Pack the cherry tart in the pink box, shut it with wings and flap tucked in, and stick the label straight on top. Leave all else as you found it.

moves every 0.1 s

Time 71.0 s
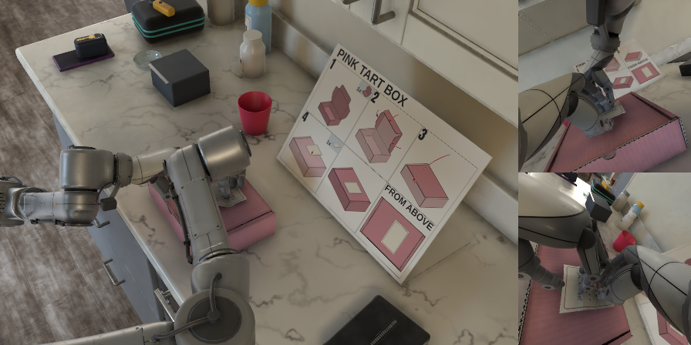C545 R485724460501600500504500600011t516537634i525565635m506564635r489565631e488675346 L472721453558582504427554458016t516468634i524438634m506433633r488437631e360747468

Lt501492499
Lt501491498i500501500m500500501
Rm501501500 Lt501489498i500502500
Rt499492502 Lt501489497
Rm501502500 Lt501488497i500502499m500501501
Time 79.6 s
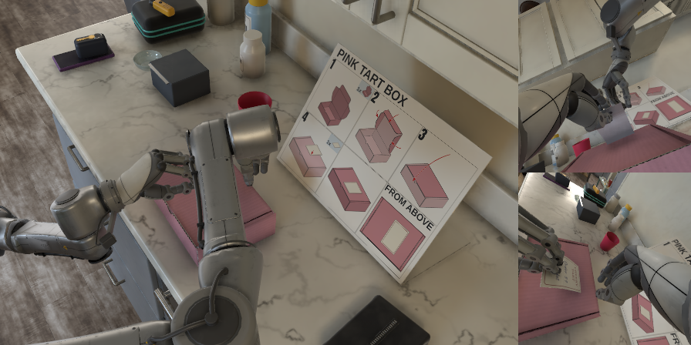C545 R497708454500600500505500600012t516536635i525565635m506565635r489565631e489666341 L471710451587541529466590475000t517458633i525445634m506445635r488449631e350759457

R499499500 Lt498492497i498505498
Lt498492497
Lt498492498
Lt498492498
R498499500 Lt498492498
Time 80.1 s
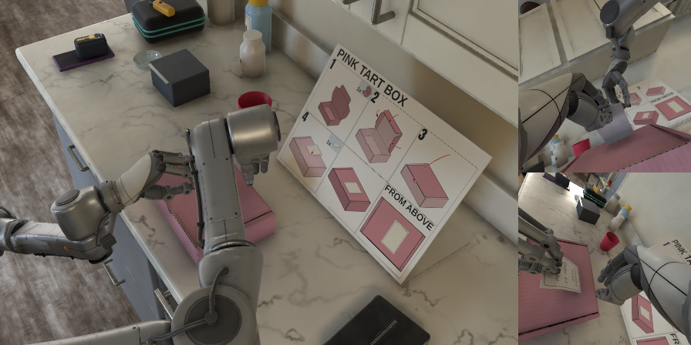C545 R497708454500600500505500600012t516536635i525565635m506565635r489565631e489666341 L471711451587541528466591475000t517458634i524445634m506445635r488449631e349759457

Lt498492497
R498499501 Lt498492497
Lt497492497
R498499500 Lt497492497
Lt497492497
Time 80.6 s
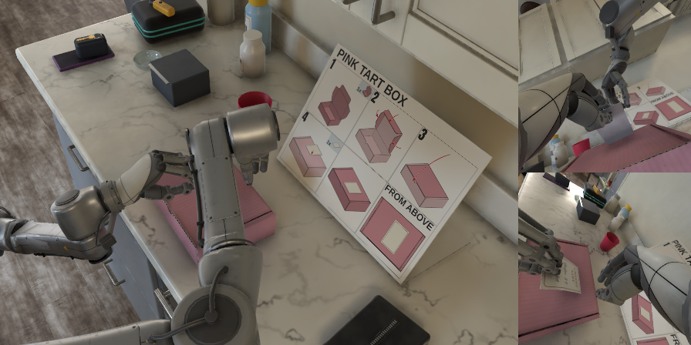C545 R497708455500600500505500600012t516536635i525565635m506565635r489565631e489666342 L471711451587541528466591475000t517458633i524445634m506445635r488449631e349759457

L499501500t497492497
L498505500t497492497
R497501501 L497509500500501500500t497492498m500503499
R494504503 L497512500500502500500t497492498
R491508506 L497514500500502500500t497492497
